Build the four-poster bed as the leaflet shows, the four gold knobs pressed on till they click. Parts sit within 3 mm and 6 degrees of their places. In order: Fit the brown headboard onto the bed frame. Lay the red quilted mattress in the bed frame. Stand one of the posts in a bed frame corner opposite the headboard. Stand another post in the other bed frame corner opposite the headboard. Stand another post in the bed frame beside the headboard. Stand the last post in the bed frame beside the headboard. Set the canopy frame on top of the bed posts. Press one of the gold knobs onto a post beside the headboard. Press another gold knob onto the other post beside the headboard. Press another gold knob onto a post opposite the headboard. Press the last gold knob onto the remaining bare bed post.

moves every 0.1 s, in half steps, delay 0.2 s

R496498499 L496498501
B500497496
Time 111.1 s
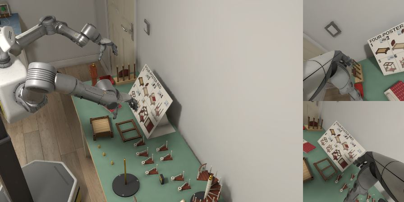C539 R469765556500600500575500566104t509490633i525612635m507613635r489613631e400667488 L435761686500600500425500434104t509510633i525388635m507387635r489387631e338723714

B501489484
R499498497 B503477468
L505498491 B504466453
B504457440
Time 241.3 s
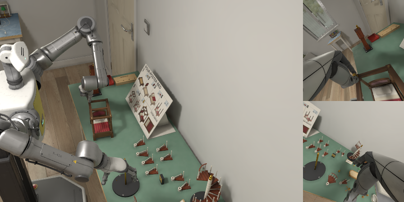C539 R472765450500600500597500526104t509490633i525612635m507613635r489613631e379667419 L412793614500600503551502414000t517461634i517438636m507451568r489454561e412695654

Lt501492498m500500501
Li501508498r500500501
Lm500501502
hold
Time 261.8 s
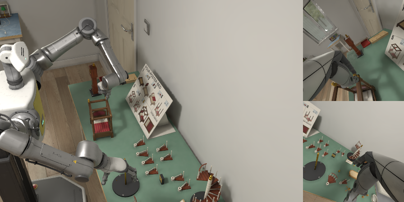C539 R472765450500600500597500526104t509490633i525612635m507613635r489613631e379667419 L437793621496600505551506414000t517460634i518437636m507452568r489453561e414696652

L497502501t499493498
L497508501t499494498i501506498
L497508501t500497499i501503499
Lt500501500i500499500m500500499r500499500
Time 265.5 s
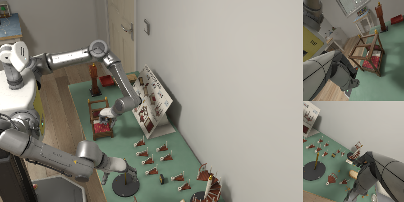C539 R472765450500600500597500526104t509490633i525612635m507613635r489613631e379667419 L448800560497600502593503463011t515469634i516430636m507453580r489457571e436713611

L512572420499470496500
L511576425497470495500
L508578433497472495500
L507574441497474495500
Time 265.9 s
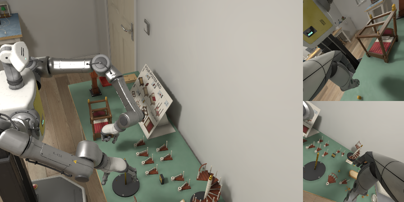C539 R472765450500600500597500526104t509490633i525612635m507613635r489613631e379666420 L451815543498600501599502484011t515469634i516430636m507453580r489457571e438727598

L505560453499480497500
L502542469499486497500
L501524484499492497500
L499510496
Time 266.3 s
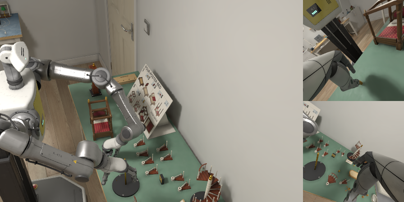C539 R472765450500600500597500526104t509490633i525612635m507613635r489613631e379666420 L453827532499600501600501499011t515469634i516430636m507453580r489457571e438740590

hold
hold
hold
L497512501498500499500
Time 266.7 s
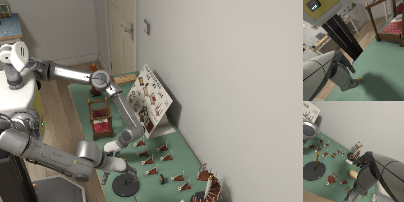C539 R472765450500600500597500526104t509490633i525612635m507613635r489613631e379666420 L453829531500600501600500500011t515469634i516430636m507453580r489457571e438741590

L499524502498498499500
L497530501
L497528501
L497522501
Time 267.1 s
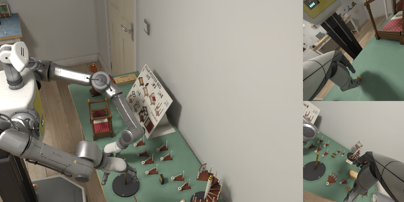C539 R472765450500600500597500526104t509490633i525612635m507613635r489613631e379666420 L453834531500600500600500501011t515469634i516430636m507453580r489457571e437744590

L497518501
hold
L497502501
hold
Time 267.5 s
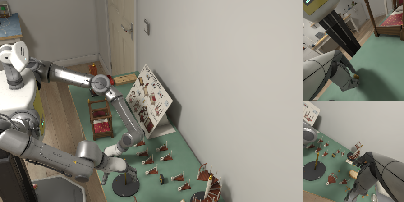C539 R472765450500600500597500526104t509490633i525612635m507613635r489613631e379666420 L453837531500600500600500501011t515469634i516430636m507453580r489457571e437747588

hold
Lt501496500i501505500
Lt501494500i501507500
Li501507500
Lt501495500i501507500
Lt501495500i501506500
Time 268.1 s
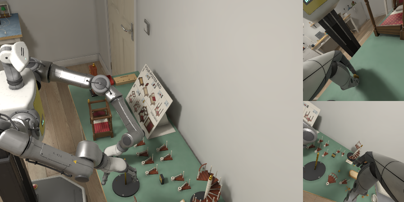C539 R472765450500600500597500526104t509490633i525612635m507613635r489613631e379666420 L453837531500600500600500501003t516464634i517436636m507453580r489457571e437747589

Lt500499499i500503499
Lt500496498i500506497m500500498r500500498
Li500505498m500500497r500500497
L497490501499498497500t501493499i501506499m500500496r500500497
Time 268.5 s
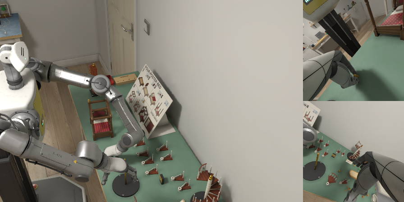C539 R472765450500600500597500526104t509490633i525612635m507613635r489613631e379666420 L453837531500600500600500501001t516464634i517439636m507453580r489457571e437747589

L497476501499494497500i501505499m500500497r500500497
L497456503500488500500
L496442507499478502500i501506498m500499498r500499498
L492432510499468502500
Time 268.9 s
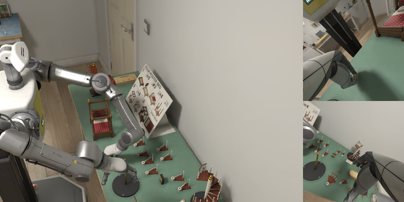C539 R472765450500600500597500526104t509490633i525612635m507613635r489613631e379666420 L453833531501600500600499505000t516463635i517439636m507453576r489457567e437744591

L490428516500464500500
L487426521500462500500
L483428526499462502500
L480430533497464501500
